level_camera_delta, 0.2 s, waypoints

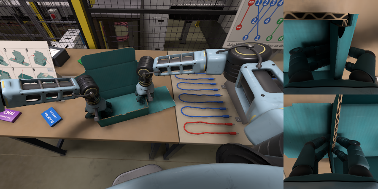R 15 545 360, -1 100 -1, -96 -1 -27, 0, tips 18 -6 131, 19 9 130, -19 6 131, -19 -8 131. L -206 566 279, -3 100 -1, -96 -4 -28, 5, tips 19 14 107, 19 -7 105, -19 -7 103, -19 14 105. Base. Camera 566, 0 81 58, 100 0 0

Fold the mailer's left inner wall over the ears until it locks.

R500498500501500500500t500509497i500491496m500487494r500515493 L500496498501500497495t500498499i500502498m500502498r500499498 B500500500
